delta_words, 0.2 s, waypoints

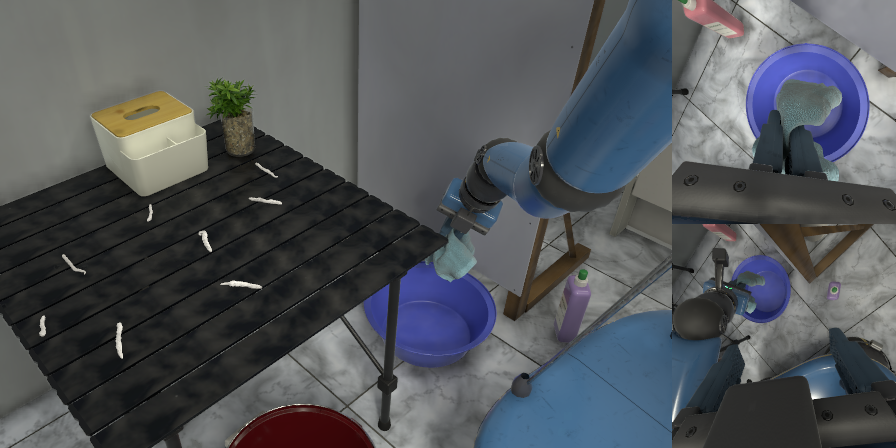R 416 449 807, -26 93 27, 96 22 20, 94. L 207 717 899, -23 91 34, 88 34 -33, 10. Camera 984, 0 61 79, 100 0 0

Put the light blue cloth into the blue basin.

R down 30 tipaway 0 L down 30 tipaway 0 close 4
